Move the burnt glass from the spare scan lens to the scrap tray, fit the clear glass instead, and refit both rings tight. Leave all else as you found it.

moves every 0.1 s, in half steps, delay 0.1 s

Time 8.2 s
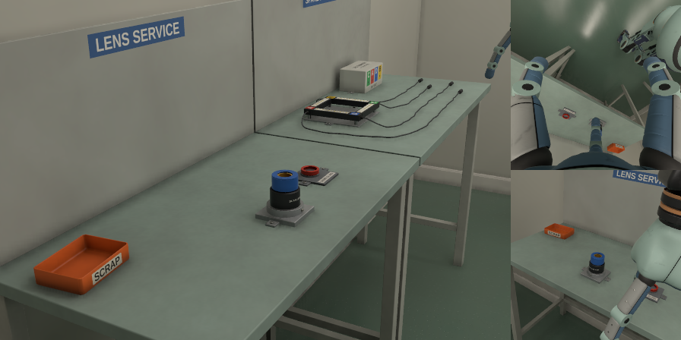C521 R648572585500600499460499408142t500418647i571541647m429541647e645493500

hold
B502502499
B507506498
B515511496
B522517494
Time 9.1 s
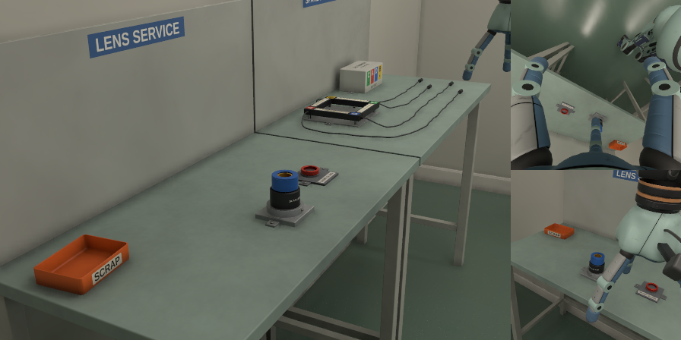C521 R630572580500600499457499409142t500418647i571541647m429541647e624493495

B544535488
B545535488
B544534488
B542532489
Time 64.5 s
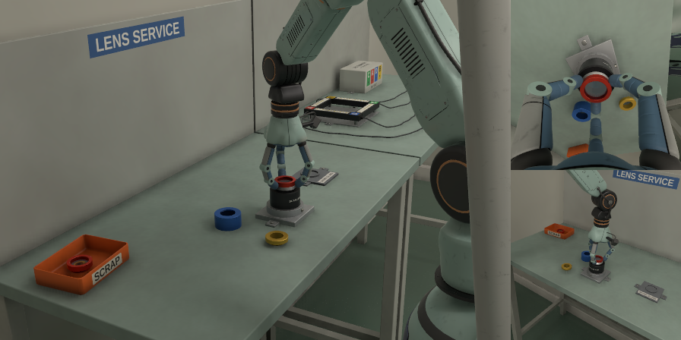C521 R516626566500600500515500401046t500469646i527515646m474515646e549510507

R498470496500498500500t500482500i515509500m484509500
R497452476500492500500t500472500i523514500m476514500
R493446450500488500500t500478500
R487468421500486500500t500488500i512508500
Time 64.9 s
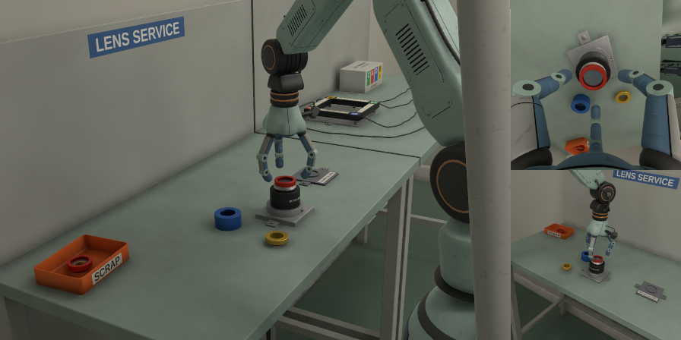C521 R515617561500600500520500402093t500444646i547527647m453527647e552505500

R484496401500484500500
R484528401500482500500
R485552411498482500500m499501500
R488572431498484500500
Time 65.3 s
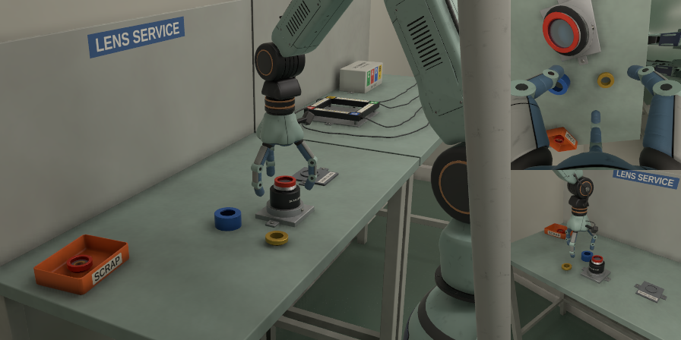C521 R511622540500600500533501406103t500440646i551530647m449530646e553501491

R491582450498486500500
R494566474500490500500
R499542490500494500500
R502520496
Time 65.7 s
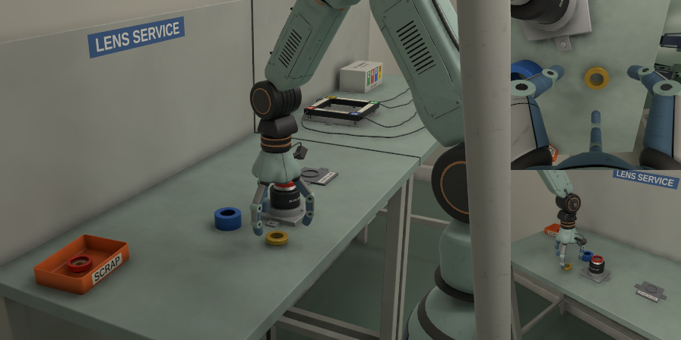C521 R510636533500600500540500409103t500440646i551530647m448530646e547505494

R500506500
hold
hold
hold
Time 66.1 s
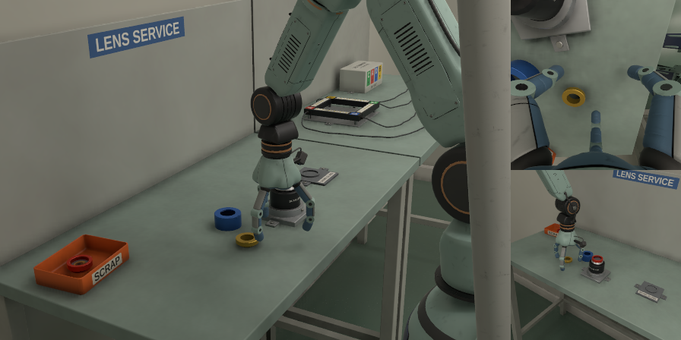C521 R510637533500600500540500409103t500440646i551530647m448530646e546505495

hold
hold
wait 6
R492492498500498500500
R480484497500496500500
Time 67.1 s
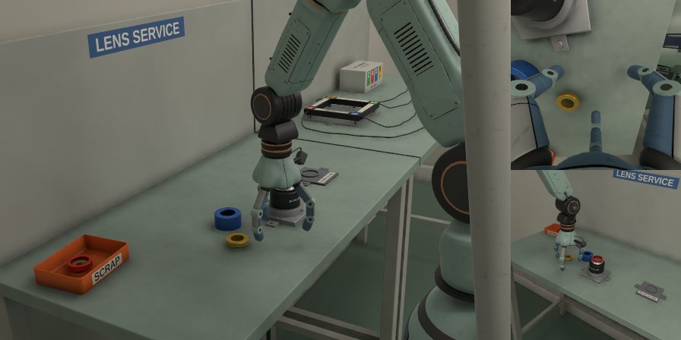C521 R510637533500600500541500409103t500440646i551530647m448530646e546505495

R456480497500492500500
R436482494500490500500
R423496493500488500500
R425510492500488500500
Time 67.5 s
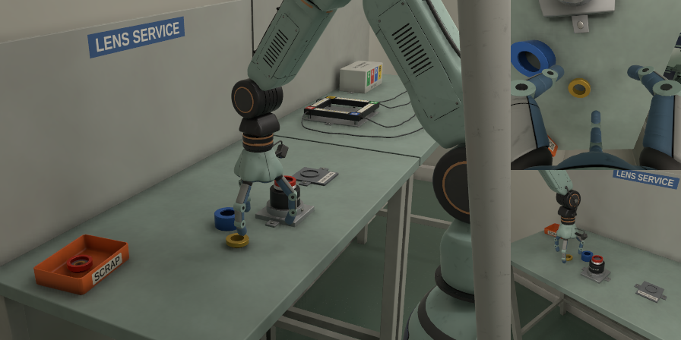C521 R499633532500600500546500411103t500440646i551530647m448530646e544505493

R450518495500492500500
R476520497500494502500
R492514500
hold
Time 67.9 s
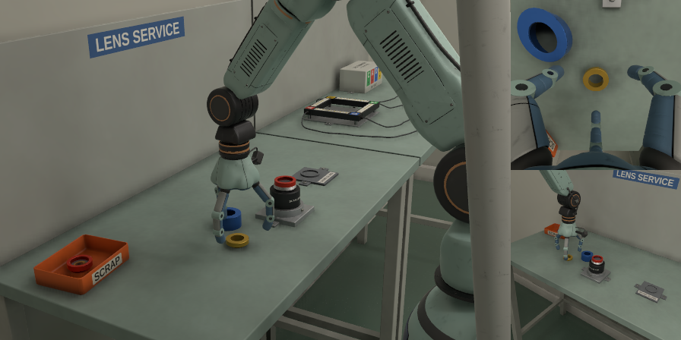C521 R490637531500600500552500414103t500440646i551530647m448530646e537510495

hold
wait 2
R502506500t500513500i490494500m511494500
R502514500
R500524502i490494500m511494500
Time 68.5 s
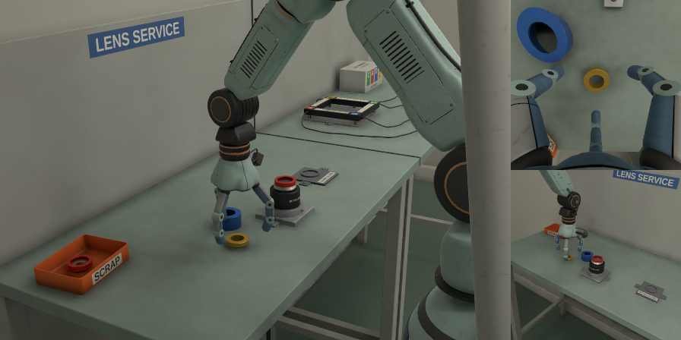C521 R490638531500600500552500414091t500447647i547527647m453527647e537511496

R500530502t500504500i490494500m510494500
R500524500t500505500i490494500m510494500
R500516500t500511500i490494500m510494500
R500508500t500512500i489494500m510494500
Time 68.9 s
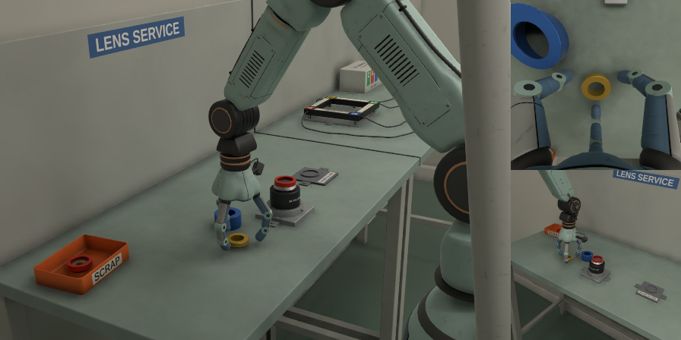C521 R490643531500600500552500414067t500456646i535520647m466520647e534514497

Rt500512500i489494500m510494500
Rt500512500i494496500m508495500
Rt500505500i495497500m504497500
Rt500501500i498499499m501499499
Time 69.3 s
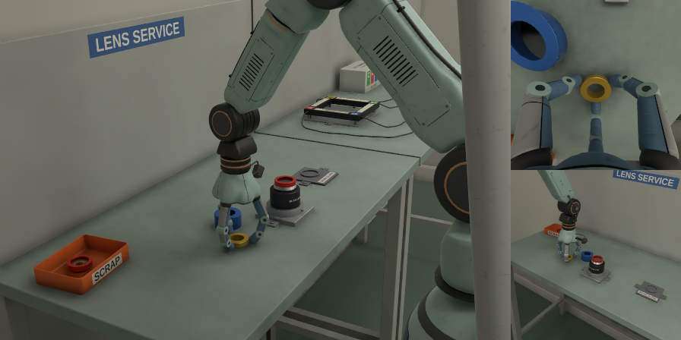C521 R490644531500600500552500414044t500469647i526515647m474515647e534514498

Rt500503498i492496497m507496497
Rt500508497i487493495m512493495
Rt500512496i485491494m516492494
R500498500i485492494m515492494
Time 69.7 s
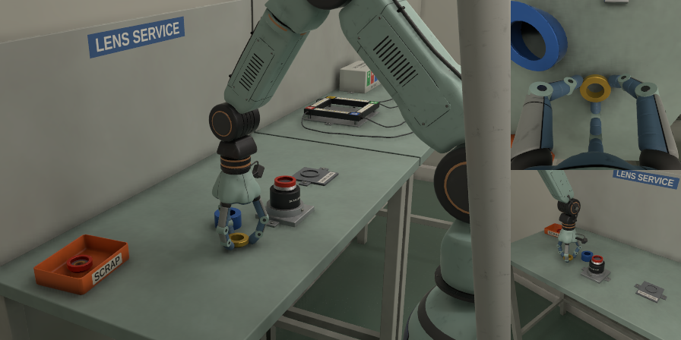C521 R490644531500600500552500414041t500470646i524514647m475514646e534514498

R500488500
R500472502500502500500
R504448508500508500500
R515430517500514500500
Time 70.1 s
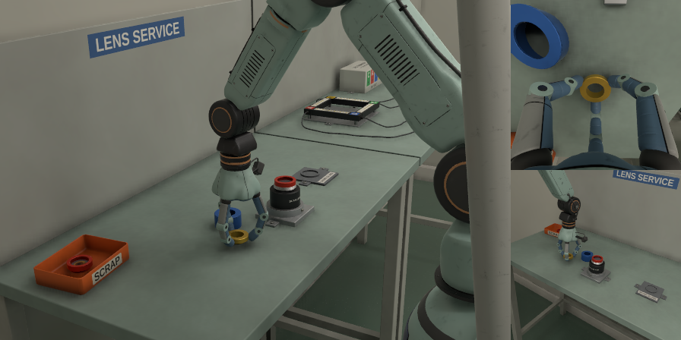C521 R490640532500600500550500414041t500471646i524514647m476514646e537511496

R528426536500516500500
R539432554498518498500
R546446565498520498500
R550458573500520500500
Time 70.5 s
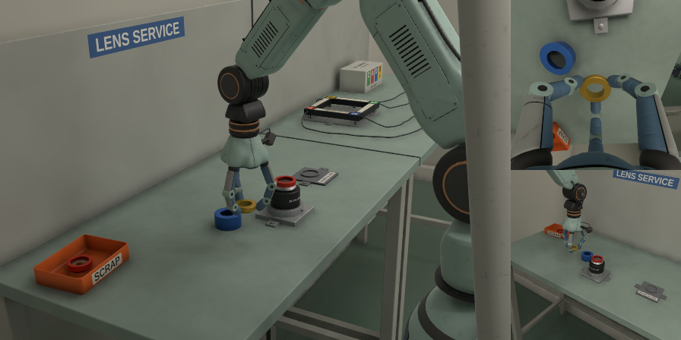C521 R497625541500600500539500408041t500471646i524514647m476514646e546505495

R557470577502520500500
R557480577502518500500
R552492573500518498500
R548498567500516498500
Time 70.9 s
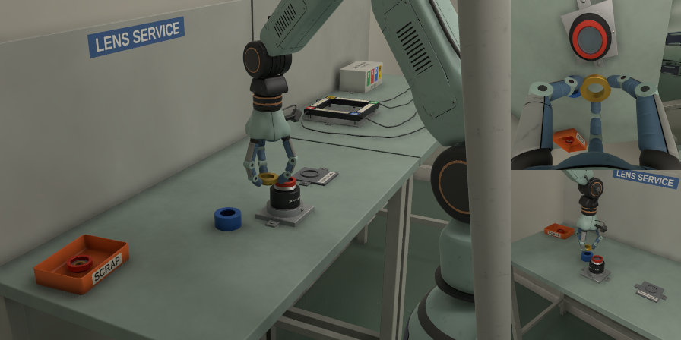C521 R509619557499600500525500403041t500471646i524514647m476514646e550506501

R535504548500512500500
R520508527502508500500
R507506512
R502502504
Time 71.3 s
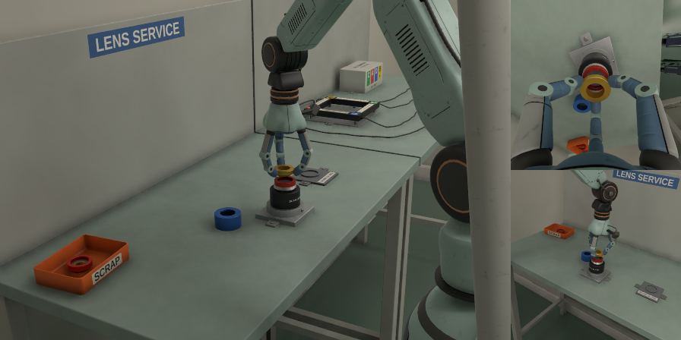C521 R515620567500600500517500401041t500471646i524514647m476514646e551508505

hold
hold
hold
R500508498
R500514498
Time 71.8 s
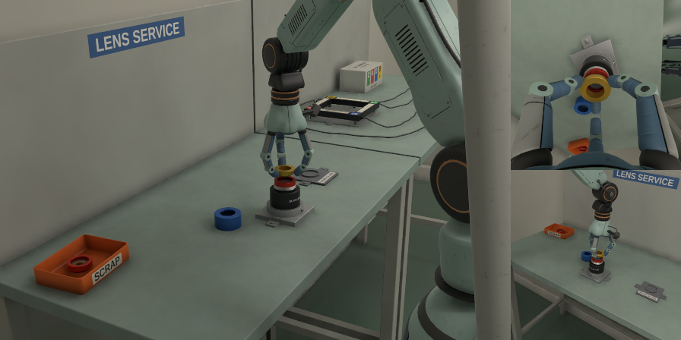C521 R516620567500600500517500401041t500471646i524514647m476514646e551508505

R500516498
R500514500
R500510500
R500508500
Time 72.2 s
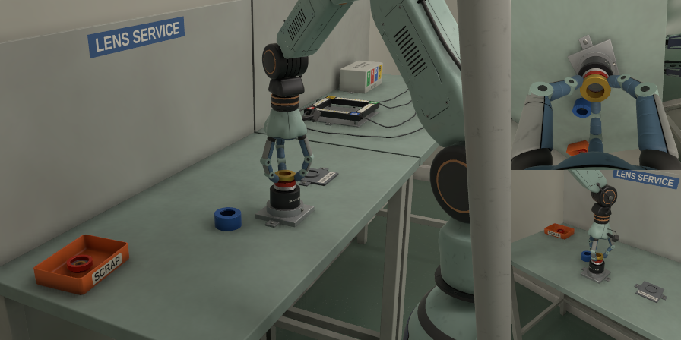C521 R516624566500600500517500401041t500471646i524514647m476514646e550509506

hold
hold
hold
R500502500500502500500t500505498i492496497m507496497
Rt500499500i499500500m501500500
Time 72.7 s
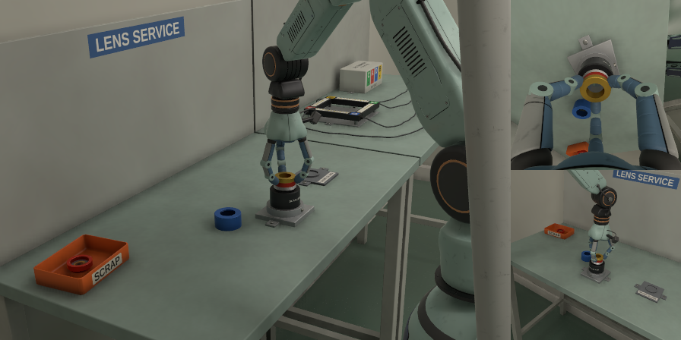C521 R516624566500600500517500401041t500471646i524514647m476514646e550509506

Rt500498500i502501500m498501500
R498498500t500496500i504502500m497502500
R498486500t500490500i510506500m491506500
R494470498500498500500t500478500i520512499m481511500
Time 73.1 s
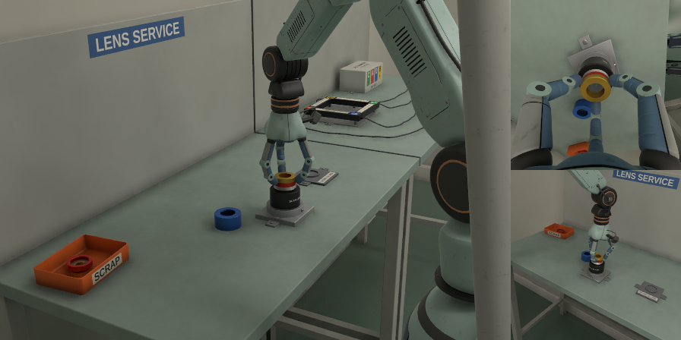C521 R515623566500600500516500401051t500465646i529516647m472516646e550508505

R471452488500492500500t500470500i527516500m473516500
R445444477500486500500i522513500m477513500
R418460467500484500500t500487500
R404488462498482500500
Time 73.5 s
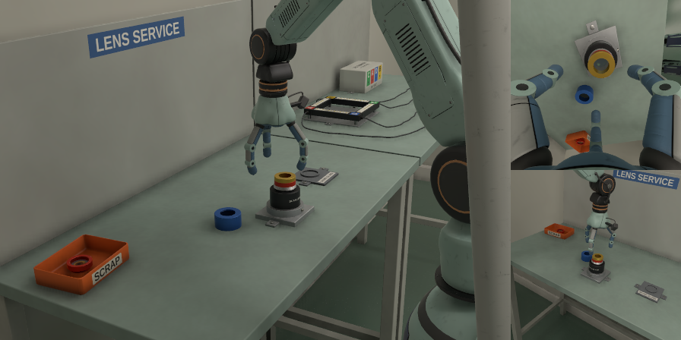C521 R504613562500600501524501403111t500436647i555532647m445532647e549507501

R406522464498482500500
R416550469500482500500
R439572478500482502500
R463582486500484502500
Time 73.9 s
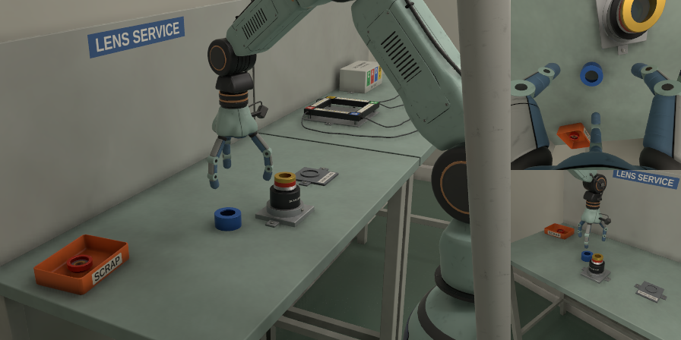C521 R486622555500600500538500407114t500435647i556533647m443533647e538513503

R482570493500488502500
R494546496
R500522498500498500500
R502506500500498500500
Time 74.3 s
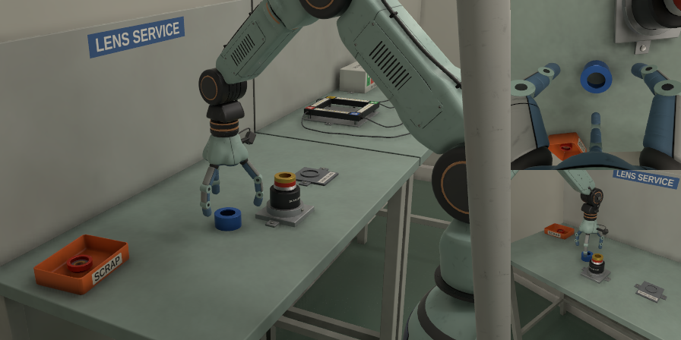C521 R484633554500600500543500410114t500435647i556533647m443533647e534518506

hold
hold
hold
R500508500t500513500i491495500m510494500
R500520500
